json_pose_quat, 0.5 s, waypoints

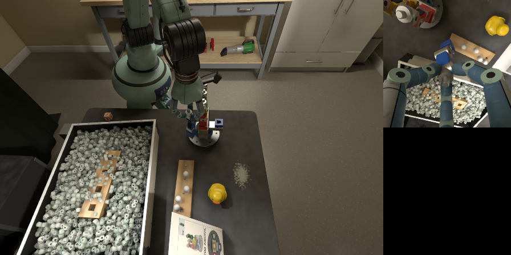R 407 -274 331, -3 2 -100, 37 -93 -3, 18, tips 0 -18 146, 15 8 145, -16 8 146. Base. Camera 640 -603 802, -34 49 -81, 86 51 -5
{"arm": {"position": [0.407, -0.274, 0.331], "rotation": [0.013, -0.982, -0.188, 0.014], "gripper": 0.018, "thumb": [0.000, -0.018, 0.146], "index": [0.015, 0.008, 0.145], "middle": [-0.016, 0.008, 0.146]}, "base": [0.000, 0.000, 0.000]}

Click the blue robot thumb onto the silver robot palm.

{"arm": {"position": [0.465, -0.172, 0.323], "rotation": [0.017, -0.994, 0.102, 0.020], "gripper": 0.004, "thumb": [-0.001, -0.009, 0.142], "index": [0.009, 0.001, 0.141], "middle": [-0.006, 0.000, 0.140]}}
